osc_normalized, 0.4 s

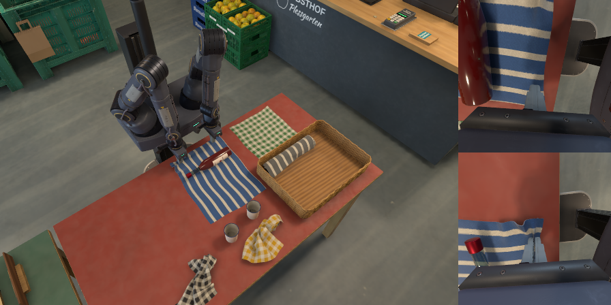R 269 -105 14, 0 0 -100, -100 2 0, 2. L 271 93 22, 0 1 -100, -100 2 0, 0. Base. Camera 1085 -428 1216, -47 36 -80, 62 78 -1

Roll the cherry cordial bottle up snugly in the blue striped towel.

[0.000, 0.000, 0.000, 0.000, 0.000, 0.000, 0.94, 0.034, 0.001, 0.006, -0.006, -0.008, 0.001, 0.35, 0.000, 0.000, 0.000]
